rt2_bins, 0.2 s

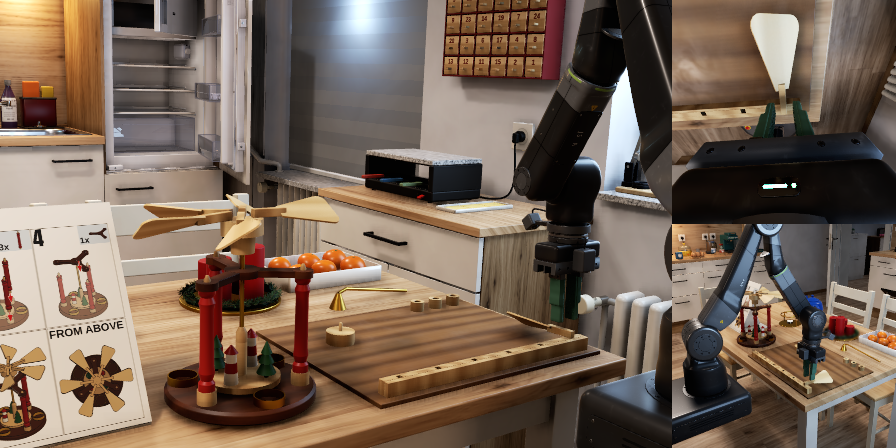R 411 -136 68, -5 0 -100, 1 -100 0, 25. Base. Camera -440 918 449, 81 -56 -18, -56 -83 3

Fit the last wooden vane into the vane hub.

0 128 128 123 128 128 126 204 128 128 128
